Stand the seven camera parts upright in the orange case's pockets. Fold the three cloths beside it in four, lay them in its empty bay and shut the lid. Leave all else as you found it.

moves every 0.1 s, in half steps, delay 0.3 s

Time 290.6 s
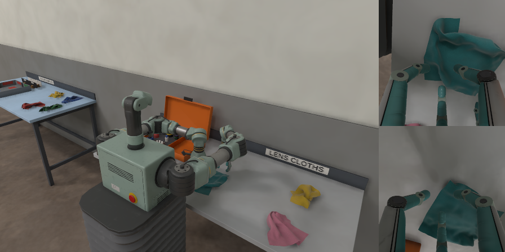C527 R558735574499600499437499422054t500465647i530517647m470517646e556659505 L516726545500600500477500597054t500535647i531482647m470483647e455666580

R498524499 L505530443500458500500
R498522499 L503528454500464500500
R497518498 L502530466500476500500
R497514498 L502536476
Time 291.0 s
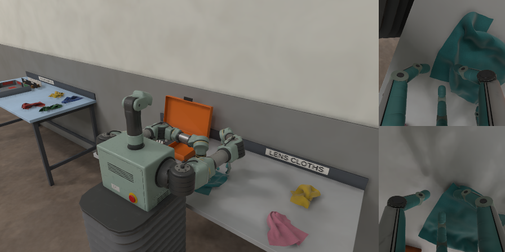C527 R558740574500600500436499423054t500465647i530517647m470517646e554662506 L518732533500600500450500587054t500535647i531482647m470483647e461675573

R497510498 L500542484500494500500
R497508498 L499542492
R497508498 L498536496
R497508498 L498528499
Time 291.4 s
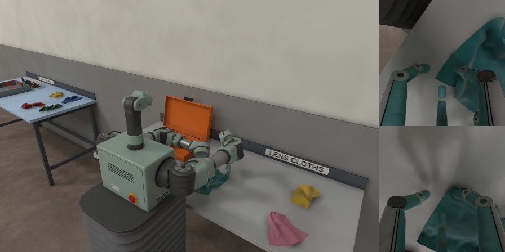C527 R558743575500600500436500423054t500465647i530518647m470517646e553665507 L518738528500600500439500579054t500535647i531482647m470483647e463681570

R497506498 L498522499
R497504498 L498516499
L498510499
R497502498
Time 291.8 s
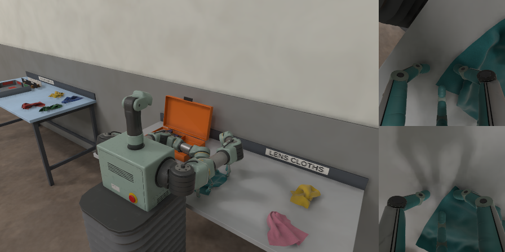C527 R558745575500600500436500423054t500465647i530518647m470517646e553666507 L519743527500600500439500579054t500535647i531482647m470483647e463684569

hold
hold
Rt500502500i498499500m502499500 Lt500497499i496502499m504502499
Rt500507499i491495498m509495498 L496502499t500492498i489506497m511506497
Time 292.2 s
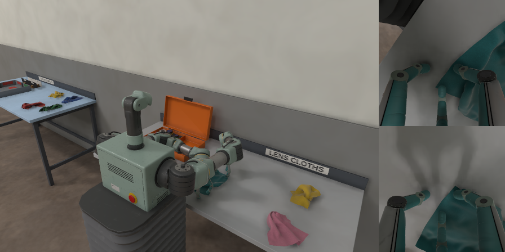C527 R558745575500600500436500423054t500465647i530518646m470517646e553666507 L519745527500600500439500579054t500535647i531482647m470483647e463685569

Rt500502499i497498499m503498499 Lt500487496i483510494m517509494
Rt500508498i490494497m510494497 Lt500487496i484509494m516509494
Rt500498501i503502502m497502502 Lt500493499i492505498m508504498
Rt500500501i501500501m500500501 Lt500507504i510494505m490494505
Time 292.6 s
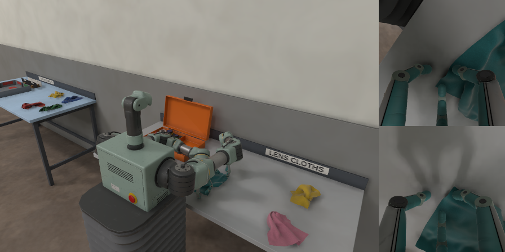C527 R558745575500600499436500423044t500469646i525515645m475515645e552666507 L519745527500600500439500579036t500528645i522487644m479488644e462685569

Rt500503500i496498500m504498500
Rt500500501i503501501m498502501
Ri503502502m497502501 Lt500506502i505497501m494497502
Rt500498501i505503503m495503502 Lt500505501m495497501
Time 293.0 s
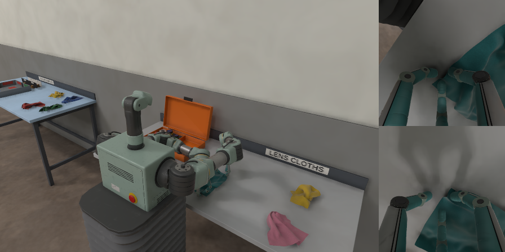C527 R558745575500600500436500423041t500470646i524514645m476514646e553666507 L519745527500600500439500579034t500526645i522487646m479488645e462685569

Rt500498500i505503502m495503501 Lt500505501i503498500m495497501
R497498498m496502501 L498498499t500505501
Lm496497501
Ri504502501 Lt500504501m496497501
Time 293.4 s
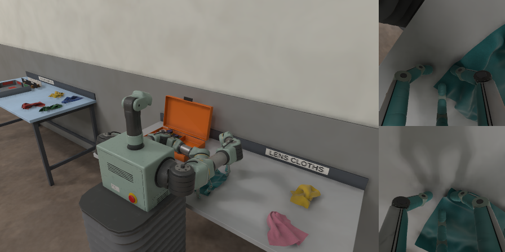C527 R558745575500600500436500423043t500470647i525514646m474515647e553666507 L518745527500600500439500579042t500529646i526485646m475486646e462685569

Rm499501501 Li499501500
Ri503502501
Rm500500501
Lm498498501
hold
Ri501501501m501500500
Lt500501500m499498501
R498494496m501500499 L497492500
R498486496i500500501 L497484500
R498474499 L498474499t500499500m500499501
R498464499i499499500 L498466499t500498500m501501500
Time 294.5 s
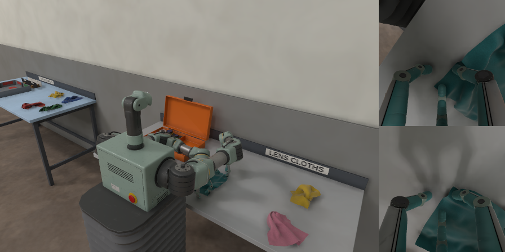C527 R558745575500600500436500423047t500469647i528516647m473516647e553666507 L518745527500600500439500579047t500532647i526485646m473484647e463685569

R497458498i498499499 L498462499m502502499
R497458498 L498460499
R497460498 L498460499
R497460498 L498460499
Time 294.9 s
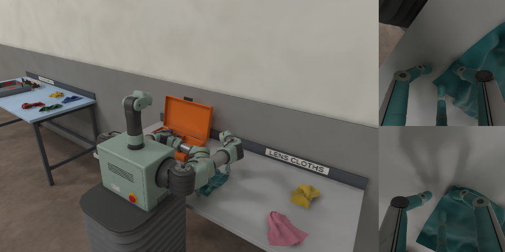C527 R558742575500600500436500423046t500469647i528516648m474516646e554663507 L519741527500600500439500579047t500531647i526485646m472483647e463682569

R497464498 L498464499
R497468498 L497468500
R497478498
hold
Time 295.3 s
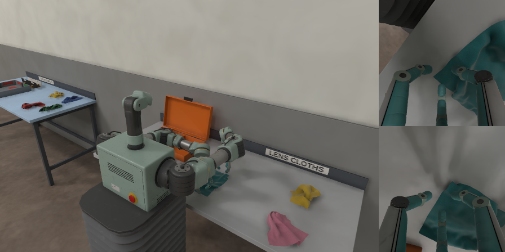C527 R558736575500600500436500423045t500469647i526515647m474516646e555659506 L519736527500600500439500579045t500531647i526485646m474484647e464678570

hold
R497496498 L498496499
hold
hold
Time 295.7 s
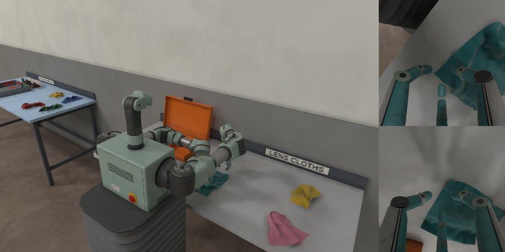C527 R558733575500600500436500423045t500469647i526515647m474516646e555658506 L519733527500600500439500579045t500531647i526485646m474484646e464677571

hold
R497502498t500496500i504502499m496502500 L497500498500504500500t500504500i504498500m496498500
R497510500501502498500t500495500m495502500 L494506498500508500500t500505500i505497500
R499524502504504498500i504502500 L493514497497516500500m496498500
R498534503505506497500 L493522497497524500500
R499538502 L490526497496526502500
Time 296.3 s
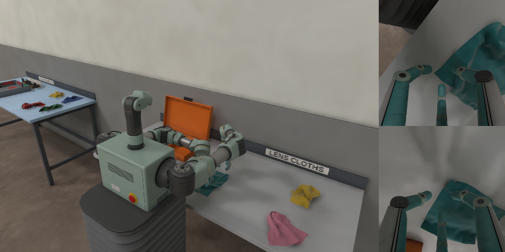C527 R558733575500600500436500423051t500466647i528516646m471517646e555658506 L519733527500600500440500580051t500534647i529484646m471483647e464677570

R497540500502504497500 L491530498497524500500
R498534499 L494534498497518500500
R497528498 L494540498
R497522498 L496536499500504500500
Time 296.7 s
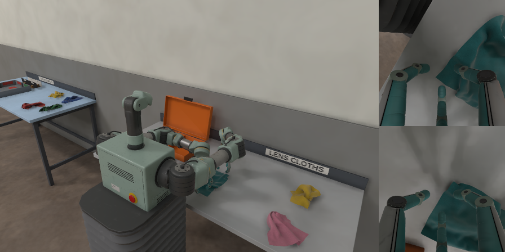C527 R558739576501600502434502425055t500464647i530517647m469518647e554662506 L518737526499600498450501587055t500536647i531482646m469482647e463679571

R497518498 L496530499
R497514498 L498522499
R498510499 L498518499
R497506498 L498512499
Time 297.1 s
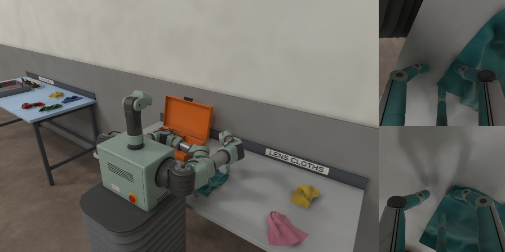C527 R558744576502600502434503425055t500464647i530517647m469518647e554665506 L517743526499600498454501589055t500536647i531482646m469482647e462682570

hold
hold
Ri501501500
hold
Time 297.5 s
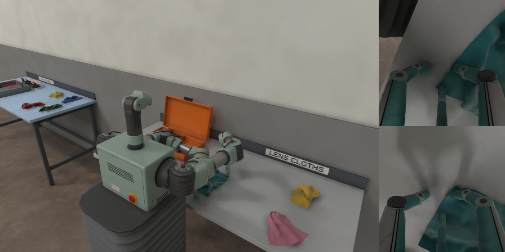C527 R558745576502600502434503425055t500464647i530517647m469518646e553666507 L517745526499600498454501589055t500536647i531482646m469482646e462683570

Rm500501500
Ri500501500 Lt500498500i498501500m502501500
Rt500504499i495497499m505497499 Lt500494498i493504498m507504498
Rt500502500i498499500m502499500 Lt500488496i485508495m514509495
Rt500505499i494497499m506497499 Lt500485495i481511493m518511493
Rt500499501i501501501m499501501 Lt500490498i488507496m512507496
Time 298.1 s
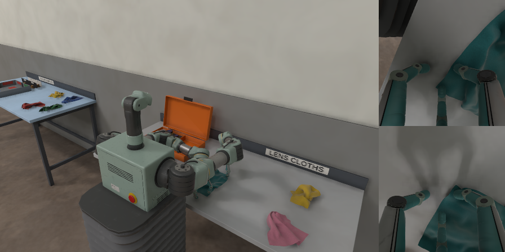C527 R558745576502600502434503425054t500465646i530517646m470517646e553666507 L517745526499600498454501589051t500534646i529483646m471483646e462683570

Rt500499500i501501501m499501501 Lt500496500i497502500m503502500
R498500496t500501500i500500501m500500501 Lt500501502i502499502m498499502
Rt500507498i493496498m507496498 Lt500505503i507496504m493496504
Rt500502500i498499500m502499500 Lt500508503i510494504m490494504
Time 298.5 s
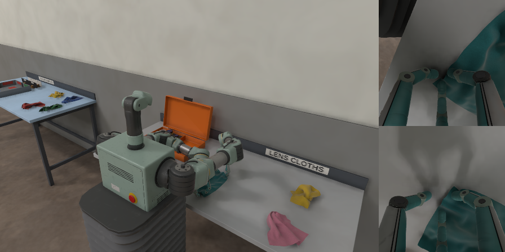C527 R558745576502600502434503425048t500467646i527516646m473516646e553666507 L517746526499600498454501589019t500520643i514492641m486492641e462684570

Rt500507498i491495497m509495497 Lt500509503i510494504m490494504
Rt500498501i503502502m497502502 Lt500509502
Ri504503502m496502502 Lt500508502i504498501m495497502
Rt500498501i502501502m498501502 Lt500500501i497502499m501500500
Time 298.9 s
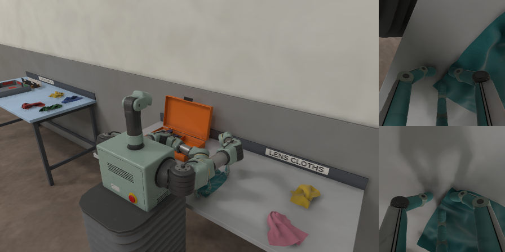C527 R558745576502600502434503425039t500471646i523513645m477513645e553666507 L517745526499600498454501589036t500526645i523487646m478487645e462684570

Rt500504499i496498499m504497499 Lt500495499i492505497m506503498
Rt500501500i499499500m501499500 Lt500490497i487508495m511506496
Rt500505499i494497498m506496498 Lt500491497i489506496m511506496
Rt500498501i502501501m498501501 Lt500490497i488507495m512507495
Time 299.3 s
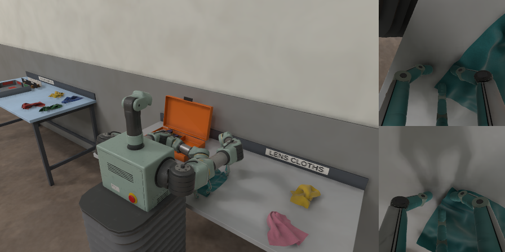C527 R558745576502600502434503425040t500470646i524514646m476514646e553666507 L517745526499600498454501589040t500528646i525486646m477487646e462684570

Rt500504499i496497499m505497499 Li493504497m507504497
Rt500500501i502501502m498502502 Lt500498500i498501500m502501500
Rt500503499i497498499m503498499 Lt500510504i513493506m487493506
Rt500500501i503502502m497502502 Lm487492506
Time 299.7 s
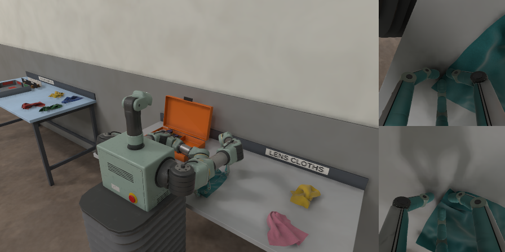C527 R558745576502600502434503425033t500473646i520512645m480511645e553666507 L517746526499600498454501589009t500515642i510495640m490495640e462684570

Rm496502502
Rt500499501i504503502m495503502 Lt500506503m495497502
Ri504503502m495503502 Lt500506502m496497502
R497498498i504503502 L498498499t500506502m496497502
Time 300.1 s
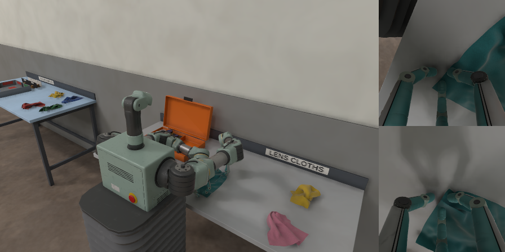C527 R558745576502600502434503425031t500475646i520511645m481511646e553666506 L517745526499600498454501589029t500522645i521488646m481489645e462684570

Ri504503502m496503502 Lt500506502m496497502
hold
Ri504502501 L497500500t500505502m496497502
Lm496497501
Lm496497501
Rt500502500i499500501m501500500 Lt500500501i498500501m500499501
R498502499t500503499i496498498m505497498 L497504500t500496498i495502498m506503498
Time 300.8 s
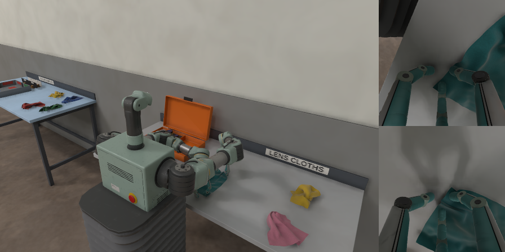C527 R558745576502600502434503425037t500474646i524514647m477513647e553666507 L517745526499600498454501589036t500526647i522488646m477487647e462684570

R498506499t500501500i498499500m502499500 L496506502t500490496i488506495m513508494
Rt500501500i497498499m503498499 Lt500483493i482511491m520512490
R497504498t500506498i492495497m508496497 L497504500t500485494i484510491m518510490
Rt500503501i497498501m502499501 Li489507494m512507494
Rt500504499i496498499m505497499 Lt500496500i496502499m505503499
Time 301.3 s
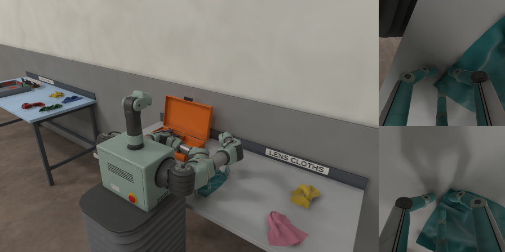C527 R558745576502600502434503425031t500476646i521512646m480512646e553666507 L517746526499600498454501589014t500517643i512493642m488493642e462684570

Rt500499501i503502502m497501502 Lt500500502i500499502m501500502
Ri502501502 Lt500502502i503497504m498499503
Ri503502502m497501502 Lt500501501m499499502
Rt500504499i497498499m504498499 Lt500501502i503498503m498499502
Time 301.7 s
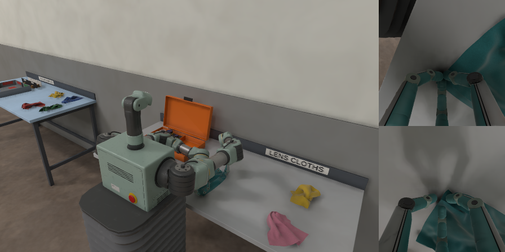C527 R558745576502600502434503425020t500481646i516509645m485509645e553666507 L517746526499600498454501589000t500511642i506497640m494496641e462684570

Rt500501500i502501501m498501501 Lt500502502i503498502m498499502
Rt500506498i495497498m505497498 Lt500503502i503498502m497498502
Rt500500501i502502502m498501502
Rt500502500i499500500m502499500 Lt500504502i502499501
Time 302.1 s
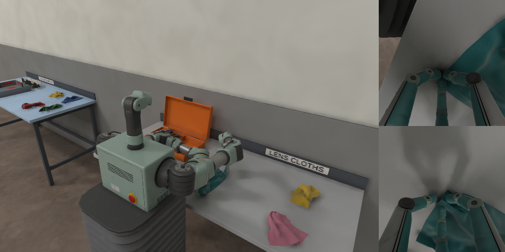C527 R558745576502600502434503425018t500482646i515508645m486508645e553666507 L517746526499600498454501589005t500511643i510495644m492495643e462684570

Rt500498501i503502502m498502502 Li502499501m497498502
Rt500502499i499500500m501500500
Rt500506497i494497497m506497497 Lt500501501i499501499m500500501
Rt500511495i487493494m513493493 Lt500498500i495503498m504503498
Rt500513493i483491490m516491490
Rt500512494i484491491 Lm503502499
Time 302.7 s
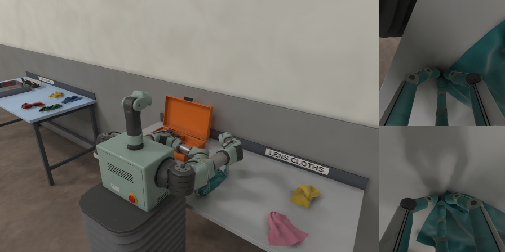C527 R558745576502600502434503425016t500484646i514508645m487507645e553666507 L517745526499600498454501589009t500512644i512493645m490494644e462684570

Rm512494493
Lt500495498i494504496m507504496
Lt500491496i489506493m512507492
Lt500489495i487507492m514508491
Lm514509491
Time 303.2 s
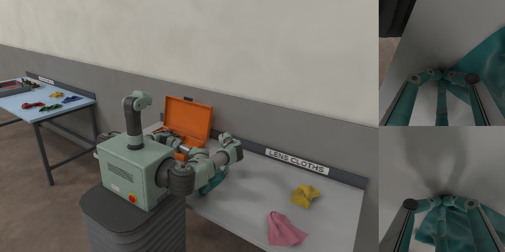C527 R558746576502600502434503425003t500490643i509505642m492503642e553666507 L517746527499600498454501589001t500510644i507496643m493496644e462684570

Lt500490495
Lm514509491
hold
Li489507492m515509490
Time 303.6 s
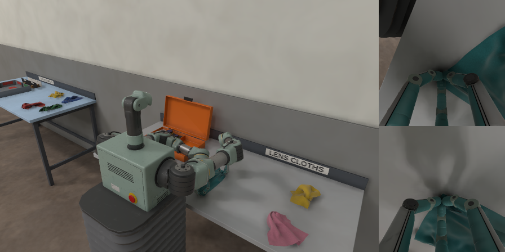C527 R558746576502600502434503425003t500490643i509505642m492503642e553666507 L517746527499600498454501589000t500508644i505498642m494496644e462684570

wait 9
R497490498 L498492499
R495482496 L499484502
R497472495 L499474502
R497466495 L499466502
R495460493 L499462502
R494460495 L502462501
R494460495 L503462502t500489494
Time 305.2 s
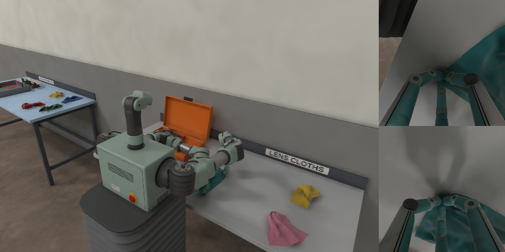C527 R558743575502600502434503425003t500490643i509505642m492503642e554664506 L517743527499600498454501589000t500508644i505498642m494495644e462682570

R495462493 L502462501
R497462495 L500464503
R495468493 L499468502
R495476496 L500478500i488506493
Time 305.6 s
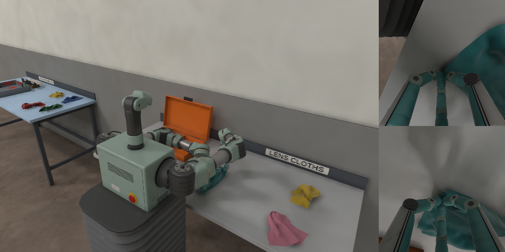C527 R557738575502600502434503425003t500490643i509505642m492503642e555661505 L518738527499600498454501589000t500509644i505498642m494495644e463679571

hold
hold
hold
hold
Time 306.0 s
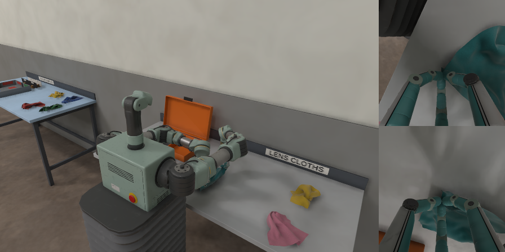C527 R557734574502600502434503425003t500490643i509505642m492503642e556658504 L518734528499600498454501589000t500508644i505498642m494495644e463676572

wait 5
Lm515510490
hold
hold
Lt500488494
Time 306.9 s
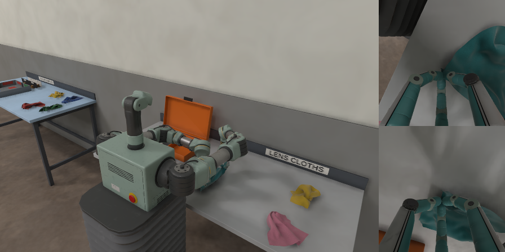C527 R557733574502600502434503425003t500490643i509505642m492503642e556657504 L518734528499600498454501589000t500509644i504499642m494495644e463676571

hold
hold
Li488506492m515510489
Lt500488493
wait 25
R498478499 L496478502500502500500
R501460498500502500500 L496460505
R503444500502506501500 L495444509502506501500
R506440499502510501500 L493440515502510501500
R510438500503512500500 L491440521503514500500
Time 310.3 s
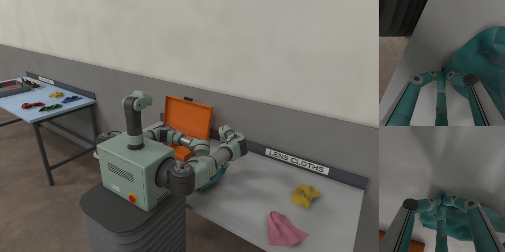C527 R557731575502600502434503425003t500490643i509505642m492503642e557656504 L518731528499600498454501589000t500508645i504499642m494495644e463674572

R516438502503516500500 L489440527503518500500
R520438503503518500500 L489440532503520500500
R520440503504522501500 L488440537504524501500
R523440503504524501500 L488440544504526501500
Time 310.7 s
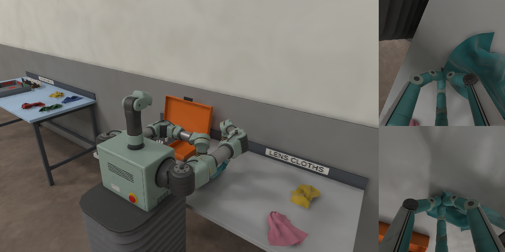C527 R559724575502600503430503428003t500490643i509505642m492503642e557652503 L517724530499600499459500591000t500508645i504499642m494495644e463669573

R524442502504528501500 L487442548506530502500
R526442503504530501500 L488442554507532501500
R529444502507532501500 L488444560507534501500
R529444502507534501500 L489444565506538499500
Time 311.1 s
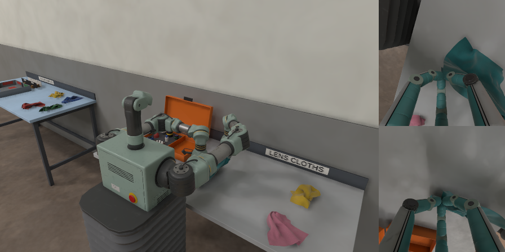C527 R563714576502600505421504439003t500490643i509505642m492503642e558646502 L516714537498600502473498596000t500508645i504499642m494495644e460658577

R530446501507534501500 L491446569507540501500
R527448501507536501500 L491448572507540501500
R526450500507538501500 L493450576507542501500
R524450499507540501500 L493450579507542501500
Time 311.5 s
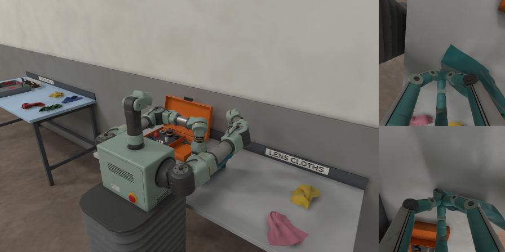C527 R568705577502600508411506454003t500490643i509505642m492503642e558642501 L514705547499600505492495600000t500508645i504499642m494495644e455648580

R524452496507540501500 L495452583508544499500
R521454496507540501500 L498454586510546500500
R519456495507540501500 L501456585510546500500
R517458495509542502500 L505458586510546500500
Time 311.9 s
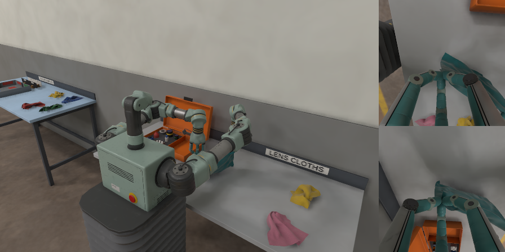C527 R572698577504599511404507473003t500490643i509505642m492503642e558639500 L514698560500600509515491598000t500508645i504499642m494495644e449640582

R515462494509542502500 L507460587508546499500
R512462494509542502500 L510464587507546501500
R509464495507540501500 L511464586508546499500
R507468495507540501500 L514468585510544500500
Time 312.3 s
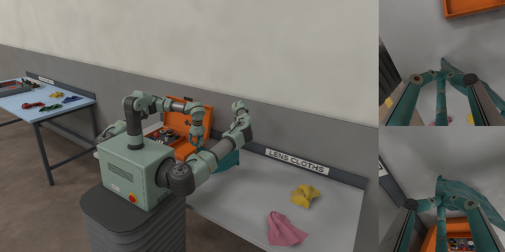C527 R576692577506599515400506496003t500490643i509505642m492503642e559636498 L514692574503599514539486591000t500508645i504499642m494495644e445634583

R504470495507540501500 L515468584510544500500
R501472496507538501500 L516472582509542502500
R501474496507538501500 L519474579508542499500
R498478496506536502500 L520478575508540499500
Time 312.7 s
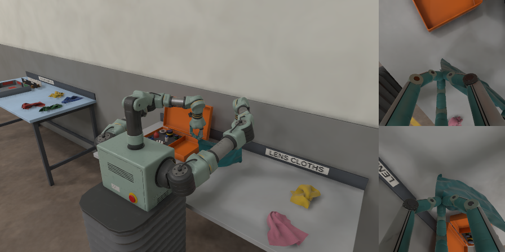C527 R577687577509598517402506518003t500490643i509505642m492503642e560633497 L517687587506598517559483579000t500508645i504499642m494495644e443630583

R497480498506534502500 L521480570508538499500
R494484498506532502500 L520482565507536501500
R493486499507530501500 L521484560507534501500
R491488498507528501500 L520488555506532499500
